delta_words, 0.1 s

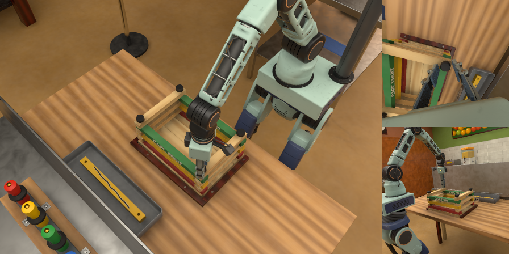R 28 972 536, 0 100 0, -23 0 -97, 41. Base. Camera 1154, -1 81 58, 100 1 0

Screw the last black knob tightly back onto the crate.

R ccw 11 close 40 B500500500
